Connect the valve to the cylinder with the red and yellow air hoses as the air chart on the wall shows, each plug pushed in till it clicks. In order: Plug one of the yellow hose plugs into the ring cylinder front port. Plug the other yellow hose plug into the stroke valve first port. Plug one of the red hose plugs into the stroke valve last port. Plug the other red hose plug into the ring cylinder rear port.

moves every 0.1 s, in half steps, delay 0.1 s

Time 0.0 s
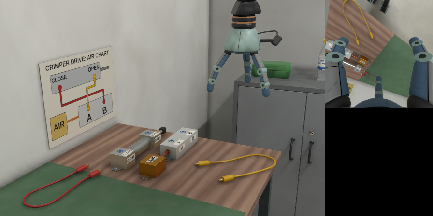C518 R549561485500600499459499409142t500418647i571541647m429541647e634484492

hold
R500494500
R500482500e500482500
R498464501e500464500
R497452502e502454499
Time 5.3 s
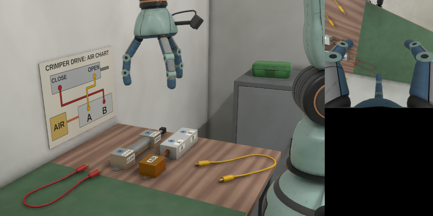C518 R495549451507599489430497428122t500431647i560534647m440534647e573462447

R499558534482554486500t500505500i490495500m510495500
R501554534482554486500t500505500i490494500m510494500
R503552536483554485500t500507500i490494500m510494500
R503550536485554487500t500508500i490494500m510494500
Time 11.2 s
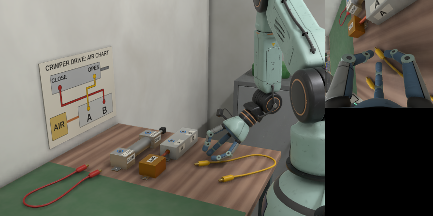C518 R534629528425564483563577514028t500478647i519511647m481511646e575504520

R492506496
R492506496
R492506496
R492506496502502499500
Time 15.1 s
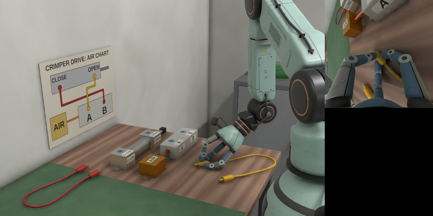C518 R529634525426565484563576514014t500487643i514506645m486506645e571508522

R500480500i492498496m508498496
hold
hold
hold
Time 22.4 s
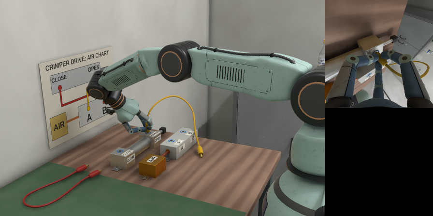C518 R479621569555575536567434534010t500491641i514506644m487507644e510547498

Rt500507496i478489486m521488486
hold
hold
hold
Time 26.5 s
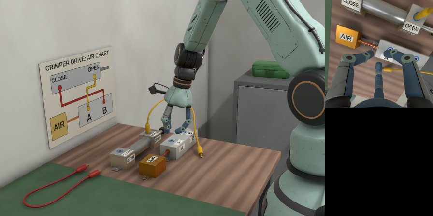C518 R507612541474596497557518580027t500478646i519511646m481511646e550485494

R589528527486476518500
R581536539487476520500
R564540547489478519500
R547538547491482517500
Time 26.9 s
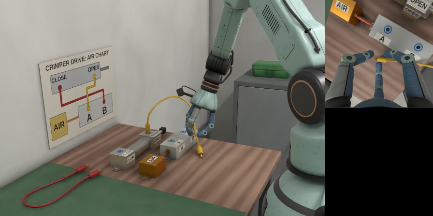C518 R524618549462591483539533586027t500478646i519511646m481511646e560493508

R531532540494488515500
R518526529496492511500
R508514517
hold
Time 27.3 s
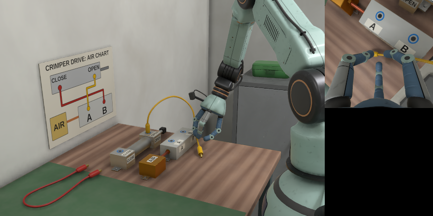C518 R529624555456587476530539587027t500478646i519511646m481511646e564502516

R500500500
hold
R499502498500498500500
R498504491500486500500
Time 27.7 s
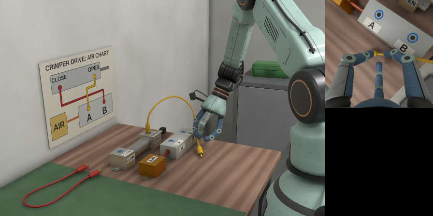C518 R529624555456587476529539587027t500478646i519511646m481511646e564502516

R498508484499476498500
R497512480499468498500
R496514478500464497500
R497516480500466497500
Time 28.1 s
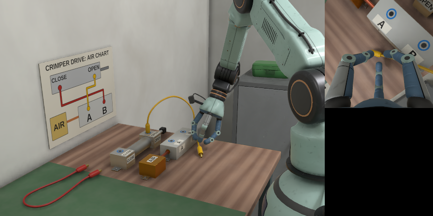C518 R528626551464587467510539592027t500478646i519511646m481511646e561505517

R497520480499472496500
R497522487499482498500
R497522492500490500500
R499522496500494500500
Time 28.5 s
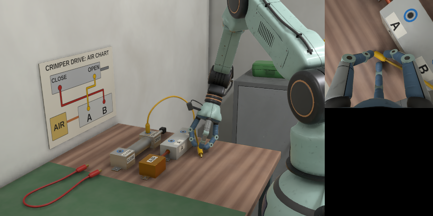C518 R528631547471588462496539592027t500478646i519511646m481511646e558508519

R500516497
R500508500
hold
hold
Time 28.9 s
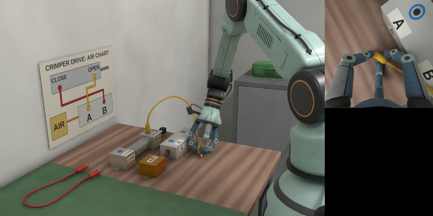C518 R528633547471588461495539592027t500478646i519511646m481511646e558510519

Rt500505500i496498500m503498500
hold
Rt500505500m503498500
Rt500505500i496498500m504498500
Rt500501500i496498500m504498500
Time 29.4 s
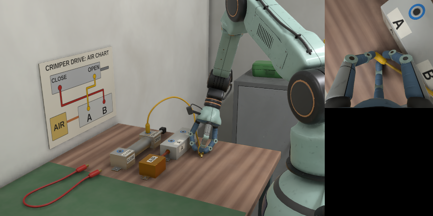C518 R528633547471588462495539592020t500483647i516509647m484510647e558510519

Rt500505498i494496497m506496497
Rt500515492i481489488m518489488
Rt500524485i471484478m529483478
Rt500525484i469484476m531483476
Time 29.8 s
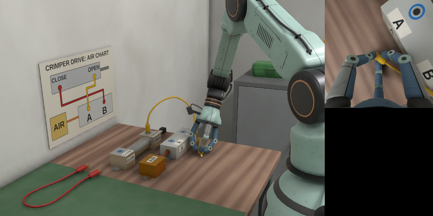C518 R528633547471588461495539592014t500486646i513506645m486507645e558510519

R500496500i471486478
R500488500t500519489i477490485m525487483
R500482500t500516491i478491486m524488484
R500480500t500512494i478492487m523488485
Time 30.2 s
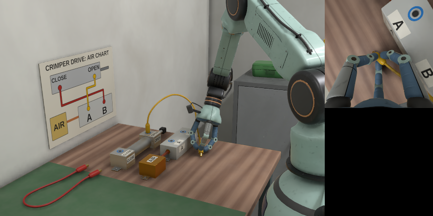C518 R528631547471588462495539592011t500490644i513505645m486508645e558508519

R500486500
hold
hold
hold
R494492499506494498500i478493486
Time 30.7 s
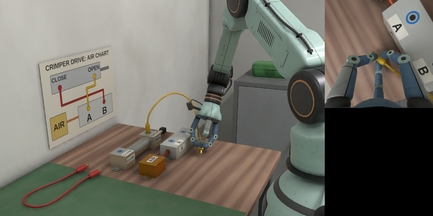C518 R528629547471588462495539592011t500489644i513505645m486508646e558507518

R488482501513486497500
R483474501519480498500
R479470499524476499500t500512493i477493486m524489484
R479468499526472500500
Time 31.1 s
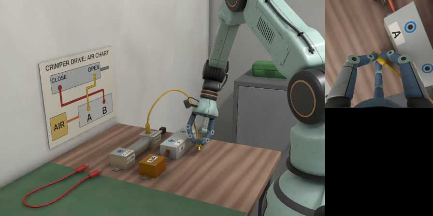C518 R525624547477593470483526595011t500489644i513506645m486508646e555500512

R479470499526472500500
R478474502525472503500
R478476502525472506500
R480478500526472508500t500511494i477494486m525489483
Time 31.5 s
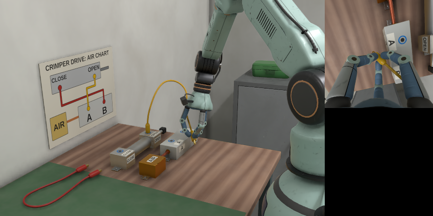C518 R520618548479597484462507592011t500490644i512506645m485508646e553493504

R482480499527472509500
R482482499526472510500
R480484500523474513500
R478486502521472514500t500510494m527489482
